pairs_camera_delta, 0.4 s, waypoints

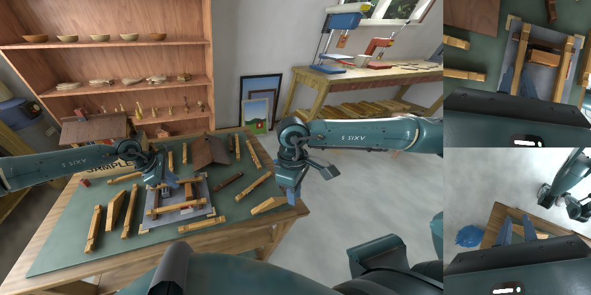R 212 144 431, 25 86 44, -66 49 -57, 23. L -173 130 553, 45 60 66, 24 63 -74, 19. Base. Camera 499, 0 -76 -64

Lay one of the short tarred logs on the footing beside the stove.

R: position x=+0 y=+0 z=+0 | L: position x=+8 y=-20 z=-15 rotation rx=-1.0 ry=-5.1 rz=+0.0 grip=+8 | base forward=+0 left=+0 turn_left=+0.0
